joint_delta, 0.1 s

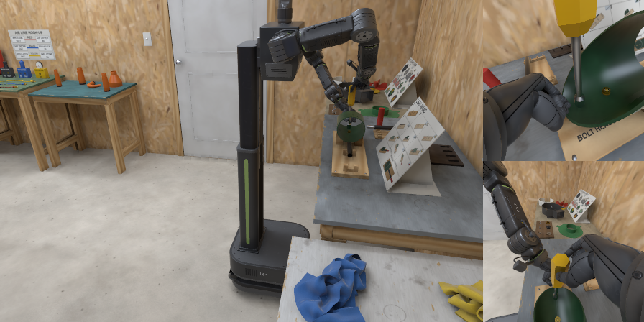R joints 110 8 -131 104 -3 9 145, 378 128 1142, -46 27 -85, 50 87 0, 11, tips 8 25 103, 13 60 105, 5 38 52, -9 36 47, -19 36 42. L joints 33 64 -86 116 -9 -28 112, 382 157 947, 1 -50 -86, -100 3 -2, 0, tips 17 -37 68, 14 -41 105, 5 -36 63, -9 -34 55, -19 -32 50. Torso joints 923. Base. Camera 270 -1672 1595, -23 87 -43, 97 24 -3

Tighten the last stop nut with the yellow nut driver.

R504498497510508477509489t513539478i509459478m500500500r500500500l500500500 L499497500495500500500500t500500500i498490502m500500500r500500500l500500500 B500500500
